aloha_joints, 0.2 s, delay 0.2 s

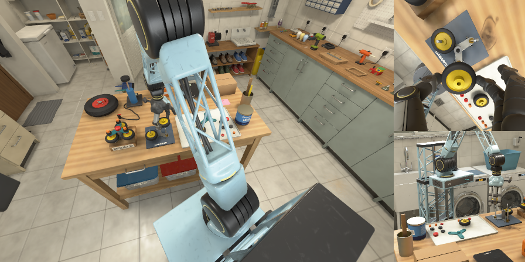R joints -5 26 -10 112 7 42 45, 658 -38 1041, 0 0 -100, 58 -82 0, 72, tips 0 -50 176, 30 94 176, 0 45 178, -30 95 177. Torso joints 563. Camera 4 160 1711, 54 -37 -76, -56 -83 0
[-0.083, 0.462, -0.181, 1.953, 0.119, 0.736, 0.790, 0.48, 0.000, -0.050, 0.176, 0.030, 0.094, 0.176, 0.000, 0.045, 0.178, -0.030, 0.095, 0.177, 0.563]

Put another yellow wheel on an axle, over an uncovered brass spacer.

[-0.078, 0.480, -0.177, 1.962, 0.125, 0.709, 0.784, 0.38, 0.000, -0.034, 0.173, 0.030, 0.094, 0.176, 0.000, 0.022, 0.173, -0.030, 0.096, 0.176, 0.563]
